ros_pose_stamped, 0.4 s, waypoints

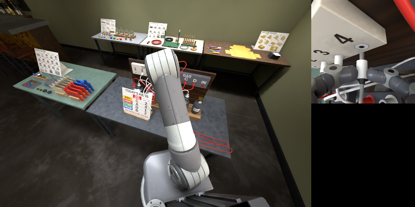R 809 -12 1052, 83 12 -54, -39 -57 -72, 11, tips 0 -20 158, 30 107 171, 0 14 159, -30 95 176. Base. Camera 15 142 1669, 62 -12 -77, -19 -98 0
pose: {position: {x: 0.8087, y: -0.0125, z: 1.0518}, orientation: {x: -0.790, y: 0.382, z: -0.398, w: 0.265}}
gripper: {position: 0.0108}
thumb: {thumb_x: 0.0000, thumb_y: -0.0197, thumb_z: 0.1581}
index: {index_x: 0.0303, index_y: 0.1069, index_z: 0.1711}
middle: {middle_x: 0.0000, middle_y: 0.0144, middle_z: 0.1590}
ring: {ring_x: -0.0303, ring_y: 0.0953, ring_z: 0.1759}
base: {forward: 0.0000, left: 0.0000, turn_left: 0.000}

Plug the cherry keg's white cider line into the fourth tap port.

pose: {position: {x: 0.8199, y: -0.0190, z: 1.0521}, orientation: {x: -0.791, y: 0.381, z: -0.398, w: 0.266}}
gripper: {position: 0.0000}
thumb: {thumb_x: 0.0000, thumb_y: -0.0050, thumb_z: 0.1496}
index: {index_x: 0.0303, index_y: 0.1085, index_z: 0.1696}
middle: {middle_x: 0.0000, middle_y: -0.0077, middle_z: 0.1466}
ring: {ring_x: -0.0303, ring_y: 0.0951, ring_z: 0.1759}
